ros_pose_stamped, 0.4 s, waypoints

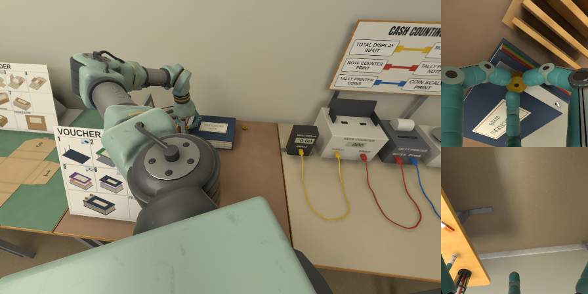R 245 -708 199, 0 0 -100, 90 44 0, 142, tips 0 -101 134, 88 51 134, -88 50 134. L 112 721 68, 0 0 -100, -65 76 0, 20, tips 0 19 132, 16 -4 130, -14 -11 132. Base. Head 72 47. Camera 47 75 642, 21 64 -73, 95 -32 0
right_pose: {position: {x: 0.2449, y: -0.7077, z: 0.1989}, orientation: {x: -0.528, y: -0.849, z: 0.001, w: 0.001}}
right_gripper: {position: 0.1421}
right_thumb: {thumb_x: 0.0000, thumb_y: -0.1008, thumb_z: 0.1335}
right_index: {index_x: 0.0878, index_y: 0.0506, index_z: 0.1342}
right_middle: {middle_x: -0.0876, middle_y: 0.0501, middle_z: 0.1343}
left_pose: {position: {x: 0.1118, y: 0.7206, z: 0.0679}, orientation: {x: -0.347, y: 0.938, z: 0.001, w: 0.001}}
left_gripper: {position: 0.0199}
left_thumb: {thumb_x: 0.0000, thumb_y: 0.0193, thumb_z: 0.1317}
left_index: {index_x: 0.0158, index_y: -0.0039, index_z: 0.1300}
left_middle: {middle_x: -0.0144, middle_y: -0.0110, middle_z: 0.1315}
base: {forward: 0.0000, left: 0.0000, turn_left: 0.000}
head: {pan: 1.248, tilt: 0.826}

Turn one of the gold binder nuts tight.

right_pose: {position: {x: 0.2449, y: -0.7074, z: 0.1991}, orientation: {x: -0.528, y: -0.849, z: 0.001, w: 0.001}}
right_index: {index_x: 0.0871, index_y: 0.0498, index_z: 0.1340}
right_middle: {middle_x: -0.0876, middle_y: 0.0502, middle_z: 0.1342}
left_pose: {position: {x: 0.1121, y: 0.7216, z: 0.0672}, orientation: {x: -0.308, y: 0.951, z: 0.001, w: 0.000}}
left_gripper: {position: 0.0046}
left_thumb: {thumb_x: 0.0000, thumb_y: 0.0052, thumb_z: 0.1214}
left_index: {index_x: -0.0003, index_y: 0.0085, index_z: 0.1141}
left_middle: {middle_x: 0.0045, middle_y: 0.0011, middle_z: 0.1146}
head: {pan: 1.245, tilt: 0.825}
